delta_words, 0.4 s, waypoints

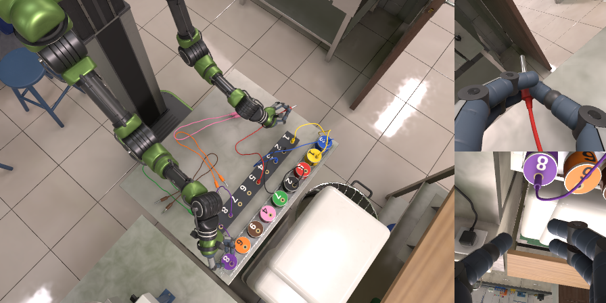R 1 1147 29, 39 85 -36, 44 17 88, 36, tips 0 -27 146, 12 26 147, -12 26 146. L 278 1312 660, 78 40 49, 23 54 -81, 0, tips 0 8 144, 12 -1 143, -12 -14 147. Base. Camera 1369, 1 94 33, 100 -1 0

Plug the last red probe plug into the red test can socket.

R right 0t500500500i500500500m500500500 L left 13 up 72 near 18 tipaway 32 cw 23 tipright 7t500495498i500500500m500515494 B500500500
